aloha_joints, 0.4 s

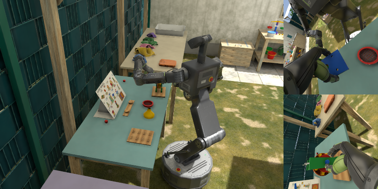R joints 26 43 -79 124 141 61 20, 427 -55 146, 65 76 0, 66 -56 -50, 33, tips 15 23 124, 24 71 126, 7 71 125, -10 40 66, -22 39 59. L joints 70 43 -62 83 -69 98 83, 464 190 224, 13 -11 -99, 70 71 1, 78, tips 15 -2 125, 23 -96 126, 7 -95 125, -10 -43 56, -22 -42 50. Torso joints 463. Base. Camera -1195 1392 1282, 71 -48 -52, -55 -84 2
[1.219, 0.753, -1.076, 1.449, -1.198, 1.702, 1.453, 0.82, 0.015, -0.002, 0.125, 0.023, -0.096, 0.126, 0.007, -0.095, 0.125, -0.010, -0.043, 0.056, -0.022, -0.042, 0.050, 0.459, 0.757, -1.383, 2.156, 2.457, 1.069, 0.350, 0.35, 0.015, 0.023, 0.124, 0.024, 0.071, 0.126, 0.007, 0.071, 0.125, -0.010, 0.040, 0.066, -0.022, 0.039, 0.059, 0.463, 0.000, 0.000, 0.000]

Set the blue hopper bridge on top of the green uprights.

[1.329, 0.511, -1.116, 1.347, -1.214, 1.684, 1.646, 0.66, 0.016, -0.026, 0.124, 0.023, -0.084, 0.127, 0.007, -0.083, 0.124, -0.010, -0.044, 0.055, -0.021, -0.041, 0.051, 0.460, 0.757, -1.383, 2.155, 2.458, 1.068, 0.350, 0.34, 0.015, 0.023, 0.124, 0.024, 0.071, 0.126, 0.007, 0.071, 0.125, -0.010, 0.040, 0.066, -0.022, 0.039, 0.059, 0.463, 0.000, 0.000, 0.000]
